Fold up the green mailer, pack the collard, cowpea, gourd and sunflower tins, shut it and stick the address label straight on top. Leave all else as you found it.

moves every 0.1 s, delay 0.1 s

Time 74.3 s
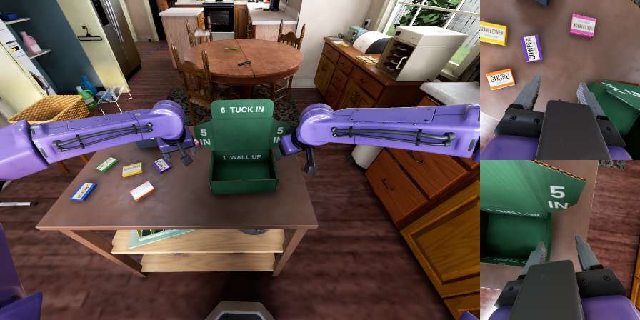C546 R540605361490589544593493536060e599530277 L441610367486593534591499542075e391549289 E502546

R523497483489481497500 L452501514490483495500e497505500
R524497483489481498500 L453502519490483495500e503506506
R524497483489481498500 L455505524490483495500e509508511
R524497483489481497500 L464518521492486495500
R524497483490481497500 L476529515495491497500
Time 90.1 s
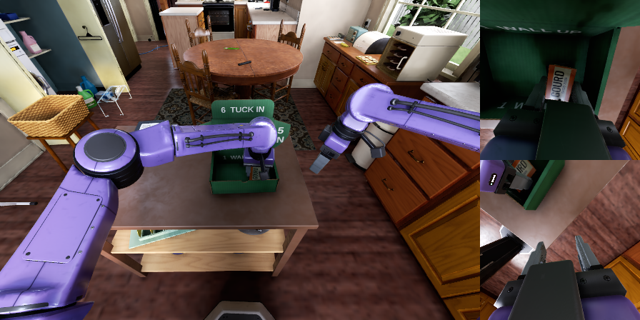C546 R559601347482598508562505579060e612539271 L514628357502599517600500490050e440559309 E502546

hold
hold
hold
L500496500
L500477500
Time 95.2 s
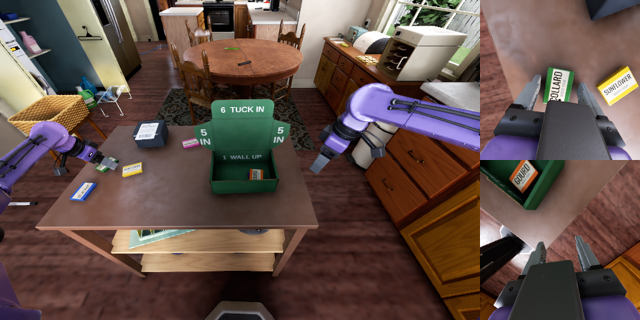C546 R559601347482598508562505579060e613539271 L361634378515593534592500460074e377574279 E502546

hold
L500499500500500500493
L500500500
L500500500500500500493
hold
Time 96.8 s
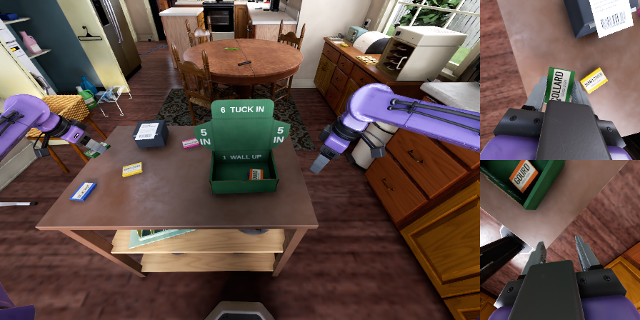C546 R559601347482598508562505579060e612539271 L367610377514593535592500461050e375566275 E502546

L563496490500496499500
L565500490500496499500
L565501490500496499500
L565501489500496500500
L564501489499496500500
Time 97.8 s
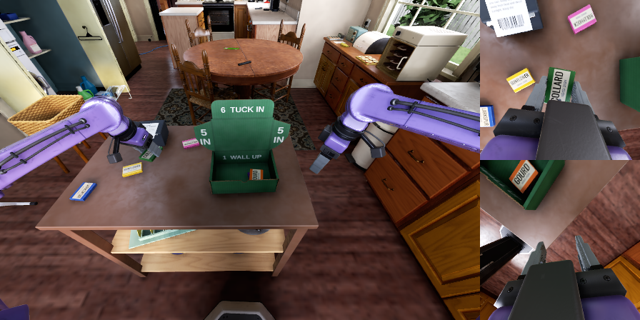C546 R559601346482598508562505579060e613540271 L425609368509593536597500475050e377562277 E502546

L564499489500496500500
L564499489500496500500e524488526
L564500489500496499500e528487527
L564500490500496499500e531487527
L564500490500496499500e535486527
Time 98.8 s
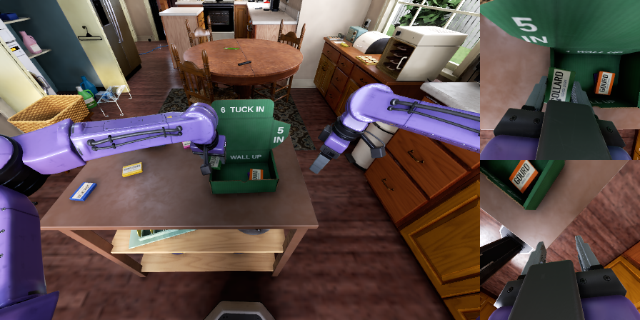C546 R559601347482598508562505579060e613540271 L483609358504593537599501489050e408550300 E502546

L520531496e516510510
L505538499e505516507
L500539500e502518506
L499537500e503517506
L500532499e503515505
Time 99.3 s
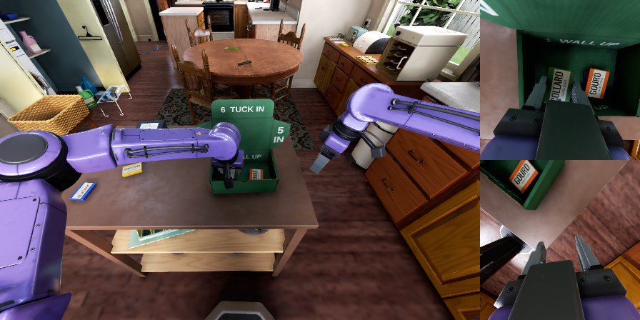C546 R559601346482598508562505579060e613540271 L490622357504593537600500490050e413555304 E502546

L500523500e501511503
L499515500501500500510e501508502
L499507500
hold
L500500500
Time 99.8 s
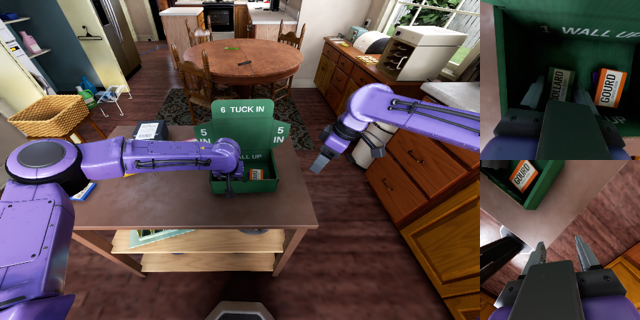C546 R559601346482598508562505579060e613540271 L490633357504593537600500490060e413560305 E502546

L500496500
L500477500
L499455500500500500534e497479494
L495441501499499500500e493475491
L486443501499498500500e490477489
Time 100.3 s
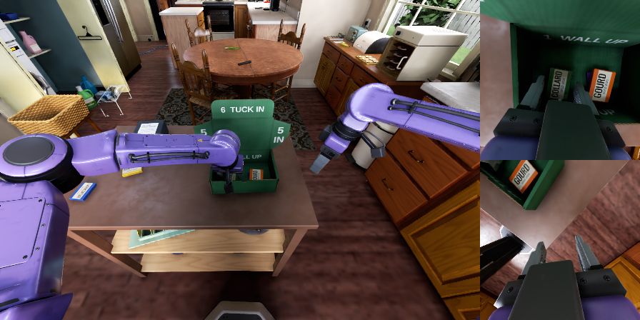C546 R559601346482598508562505579060e613540271 L490623357504593538600500490075e412556304 E502546

L469460504498495500500e479485486
L451479507497493500500e469495483
L439494509496492500500e463503481
L435499509495491500500e464506480
L435500509496491499500e466507479
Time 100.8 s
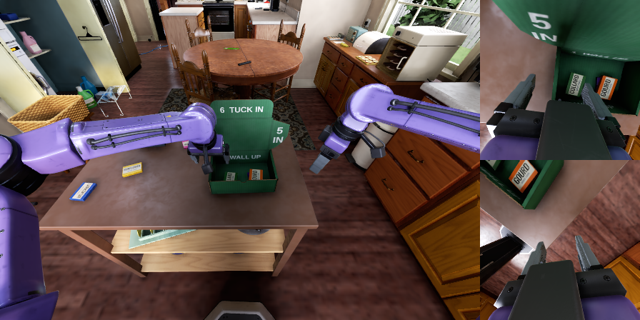C546 R560601346482598508562505579060e613540271 L469610360501594534600499500094e399552295 E502546

L436500509496491500500e469508479
L436501509496491500500e471509479
L436501509496491500500e476508481
L436501508496491500500e478508481
L436500508496490500500e481507482
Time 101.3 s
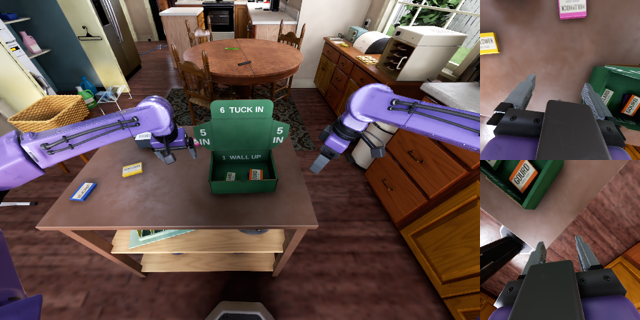C546 R559601347482598508562505579060e613540271 L442610364498596528599498513094e388555288 E502546

L436500508496490500500e484507484
L436500509496491500500e487507487
L436500509496491500500e490507490
L436500509496491500500e492506491
L437501509496491500500e495505494
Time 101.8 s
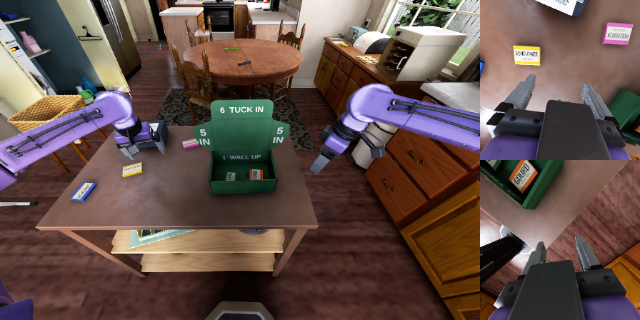C546 R559602347482598508562505579060e613540271 L410610368495598521596499529094e380559280 E502546

L439504508497491500500e497504498
L454515506498493500500e498507500
L469526504498496500500e498511500
L485525502499498500500e499509501
L493515501
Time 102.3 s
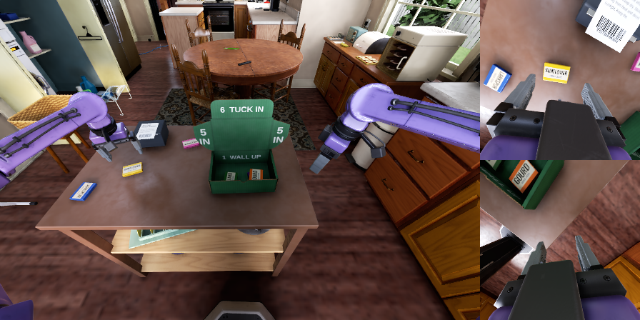C546 R560601347482598508562505579060e613540271 L391616371494599516593500538094e379561280 E502546

hold
L500500500
hold
hold
hold
L500516499
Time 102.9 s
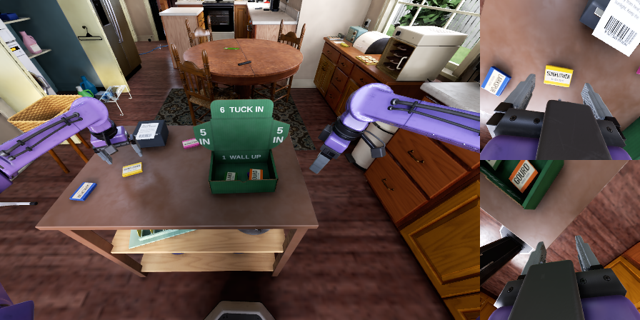C546 R559601347482598508562505579060e613540271 L390618371494599516592500538094e378562280 E502546

L500531499
L500540499
L500535500
L500526500
L500516499
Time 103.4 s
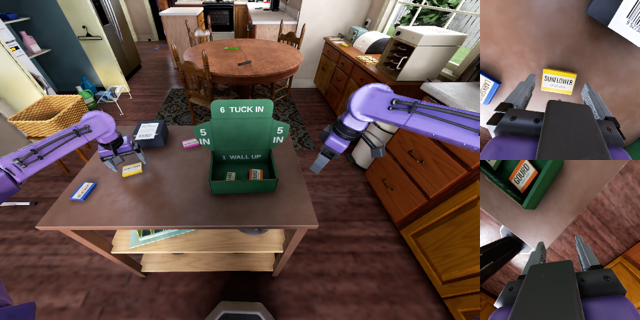C546 R560601346482598508562505579060e613540271 L390630371494599516592500538094e379565280 E502546

L500508500
hold
hold
L500500500500500500493
hold
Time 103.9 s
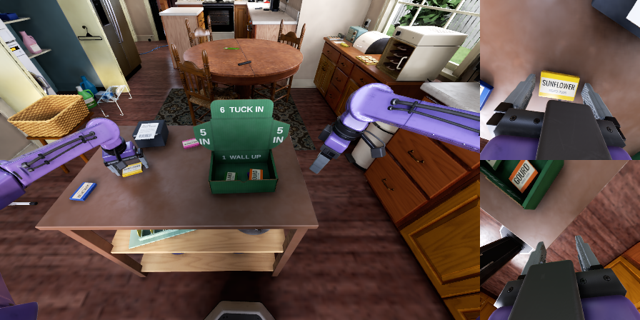C546 R559601346482598508562505579060e613540271 L390635371494599516592500538094e379566281 E502546

L500499499500500500493
hold
L500500500500500500493
L500500500
L500500500500500500493
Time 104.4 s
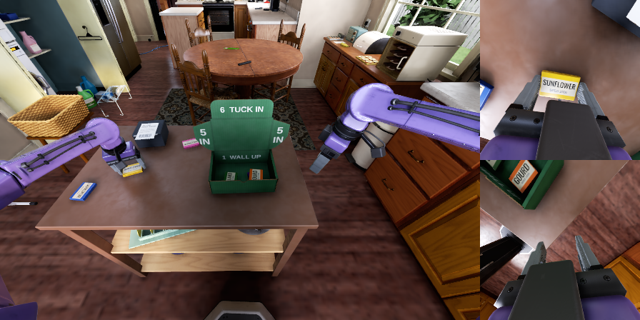C546 R559601347482598508562505579060e613540271 L390635371494599516592500538074e379566281 E502546

hold
L500500500500500500493
hold
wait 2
L500477500e498497496
L500454500
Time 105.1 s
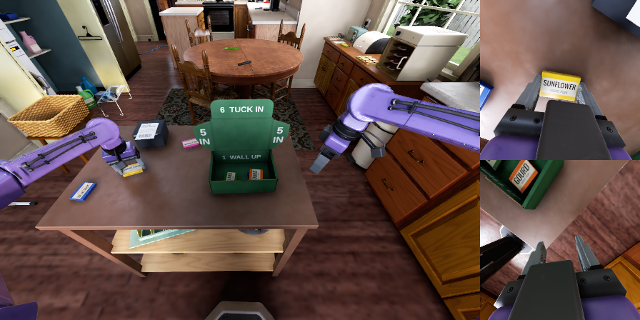C546 R559601347482598508562505579060e613540271 L390634371494599516592500538070e379566281 E502546

L503436499
L509437498500501501500
L527453496500502501500
L546473494500503500500e506489505
L560490492499503500500e508493508
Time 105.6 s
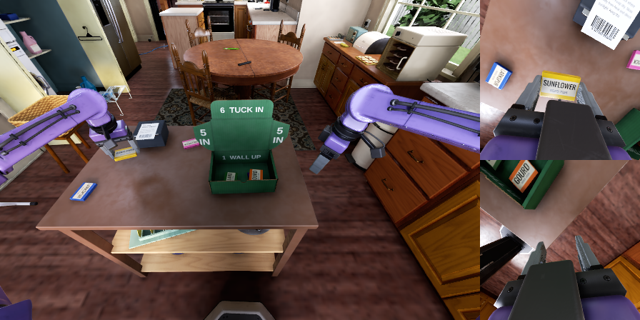C546 R559602347482598508562505579060e613540271 L398610370493598517593500536070e379559280 E502546

L564497491499504500500e510495511
L565499490500504500500
L565500490500504499500
L565500490500504499500
L565500490500504499500e521490518
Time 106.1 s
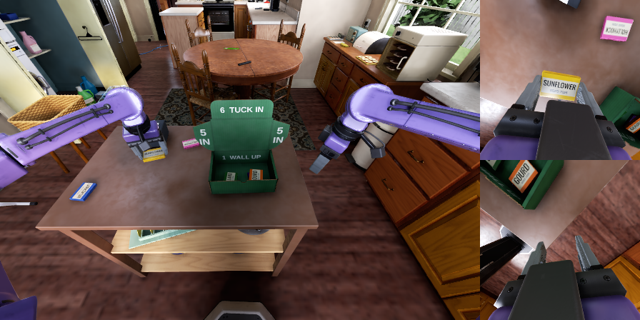C546 R559602347482598508562505579060e613540271 L428609365494598517595500531070e385555286 E502546

L565500490500504500500e524491519
L565500490500504500500e527492521
L564500490500504500500e530491521
L564500490500505499500e532491520
L565500490500505499500e537491520
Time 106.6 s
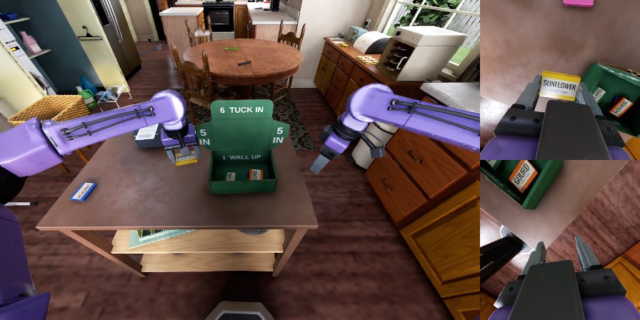C546 R559602347482598508562505579060e613540271 L457609361495598517597501525070e398550295 E502546

L565500491500504499500e540492519
L565500491500504500500e542494518
L561503491500504500500e542496516
L549514492e534504514
L533526494500502499500
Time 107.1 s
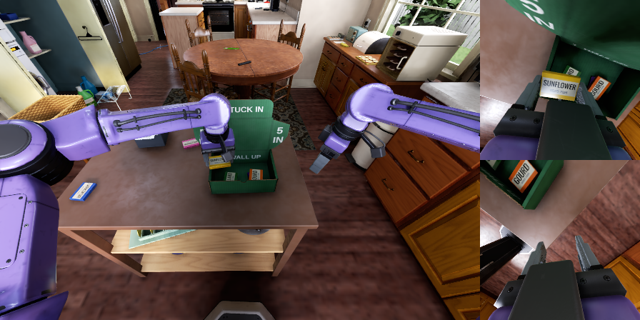C546 R559601347482598508562505579060e613540271 L485611357496598517598501519070e417548303 E502546

L516536497
L505538500
L500537500e500517505
L499532500e499518505
L499523500
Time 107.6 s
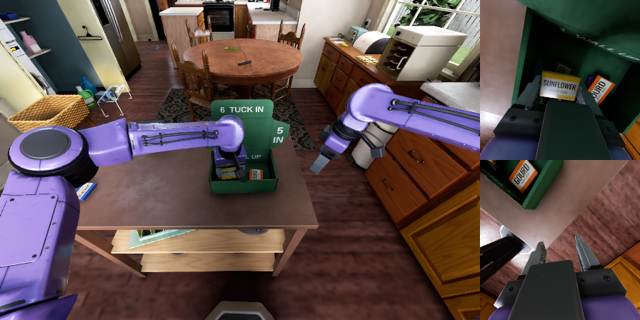C546 R559601346482598508562505579060e613540271 L490627356497599517598500518070e420555306 E502546

L499515500501500500511
hold
hold
L500500500
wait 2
R498500505503495505460 L500478500
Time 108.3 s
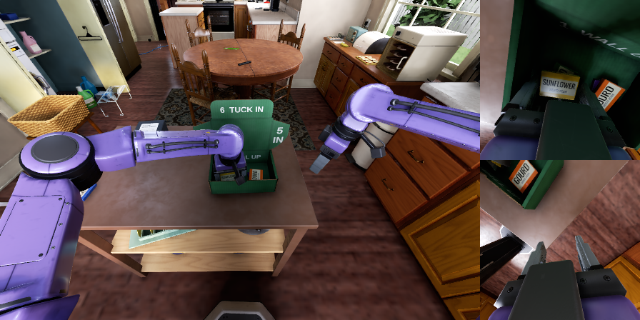C546 R559602347482598508562505579060e613540271 L489631356497598518598500518081e420557307 E502546

R497500509506491510460 L500456500e499480494
R497500512509488514460 L500440500500501500500e497474491
R497499512509488515500 L499443499500504500485e496477491
R496499513509488516500 L496456500501510499500e491486493
R495499513509488516461 L494473500502516498500
